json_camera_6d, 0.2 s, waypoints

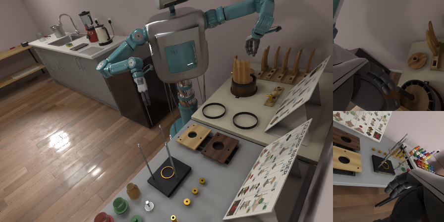R -112 -66 1151, 21 77 60, 11 59 -80, 59, tips 15 10 124, 24 84 125, 6 84 125. L 506 -341 1152, 20 78 60, 23 55 -80, 18, tips 15 -30 124, 23 -63 125, 6 -63 125. Base. Camera 1575, -21 -77 -60
{"right": {"position": [-0.112, -0.066, 1.151], "rotation": [0.971, -0.235, -0.035, 0.114, 0.588, -0.801], "gripper": 0.059, "thumb": [0.015, 0.010, 0.124], "index": [0.024, 0.084, 0.125], "middle": [0.006, 0.084, 0.125]}, "left": {"position": [0.506, -0.341, 1.152], "rotation": [0.953, -0.296, 0.066, 0.228, 0.554, -0.801], "gripper": 0.018, "thumb": [0.015, -0.030, 0.124], "index": [0.023, -0.063, 0.125], "middle": [0.006, -0.063, 0.125]}, "base": [0.000, 0.000, 0.000]}

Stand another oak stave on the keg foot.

{"right": {"position": [-0.112, -0.066, 1.150], "rotation": [0.972, -0.234, -0.034, 0.113, 0.588, -0.801], "gripper": 0.060, "thumb": [0.015, 0.009, 0.124], "index": [0.024, 0.085, 0.125], "middle": [0.006, 0.084, 0.125]}, "left": {"position": [0.537, -0.352, 1.155], "rotation": [0.803, -0.480, 0.353, 0.559, 0.403, -0.724], "gripper": 0.018, "thumb": [0.015, -0.030, 0.124], "index": [0.023, -0.064, 0.125], "middle": [0.006, -0.063, 0.125]}, "base": [0.000, 0.000, 0.000]}
